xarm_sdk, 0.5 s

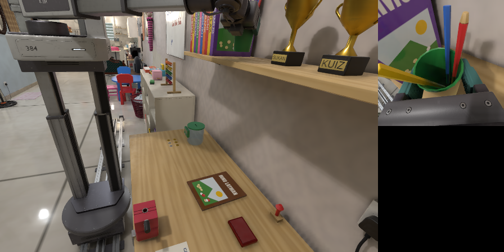R 461 679 626, -61 72 -33, 76 64 0, 65. Base. Camera 1027 298 576, -85 30 -43, 31 95 4
arm.set_servo_cartesian([460.7, 678.7, 625.6, -179.8, -71.0, 130.0])
arm.set_gripper_position(592)
base.move(0.0, 0.0, 0.0)

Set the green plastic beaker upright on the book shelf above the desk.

arm.set_servo_cartesian([460.1, 680.8, 617.2, -180.0, -71.0, 130.1])
arm.set_gripper_position(539)
base.move(-0.2, 0.0, 0.0)
